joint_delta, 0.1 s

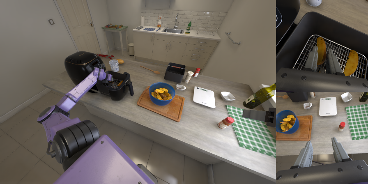R joints 106 63 108 125 58 99 13, 481 -167 371, 60 24 -76, 37 -93 0, 50. L joints 150 116 39 98 32 71 6, 479 662 121, 57 34 -74, 51 -86 0, 25. Torso joints 828. Base. Head 38 46. Camera 113 50 645, 54 43 -72, 62 -78 0

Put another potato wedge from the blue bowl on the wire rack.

L500502502501502500499497 B500500500 E500500
